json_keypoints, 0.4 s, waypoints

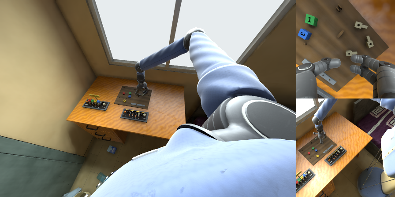R 765 -336 807, 0 0 -100, -2 -100 0, 24, tips 0 -24 158, 15 22 160, -15 22 160. Base. Head -30 53. Camera 123 -44 1666, 52 -30 -80, -50 -87 0
{"arm": {"points": [764.7, -335.2, 927.1, 765.0, -314.0, 807.0, 764.3, -357.5, 807.2], "thumb": [0.0, -23.8, 158.2], "index": [15.2, 22.3, 160.0], "middle": [-15.2, 22.2, 160.2]}, "base": [0.0, 0.0, 0.000], "head": [-0.520, 0.920]}

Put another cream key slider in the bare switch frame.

{"arm": {"points": [780.0, -346.2, 921.8, 775.9, -324.7, 801.9, 783.0, -367.8, 801.8], "thumb": [0.0, -23.2, 158.3], "index": [15.2, 21.9, 160.0], "middle": [-15.2, 21.5, 160.1]}}
